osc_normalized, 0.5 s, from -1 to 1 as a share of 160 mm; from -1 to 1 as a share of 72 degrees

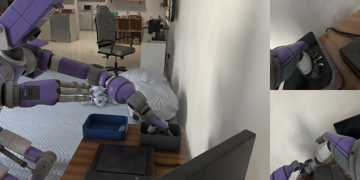R 462 -250 350, 42 83 -37, 90 -33 29, 96, tips 15 -12 123, 21 106 124, 4 106 125, -13 107 122. L 738 40 3, 2 0 -100, -100 -2 -2, 25, tips 16 -19 107, 16 -74 108, 6 -44 68, -10 -41 60. Camera 689 -830 590, -7 93 -36, 100 9 3

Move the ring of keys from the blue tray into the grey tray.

[0.000, 0.000, 0.000, 0.000, 0.000, 0.000, -1.00, 0.000, 0.000, 0.000, 0.000, 0.000, 0.000, 0.000, 0.000, 0.000, 0.000, 0.000, 0.000, 0.000, 0.001, 0.124, 0.000, 0.000, 0.000, 0.35, -0.002, 0.048, 0.020, -0.011, -0.065, 0.022, 0.000, 0.000, 0.000, 0.000, 0.000, 0.000]
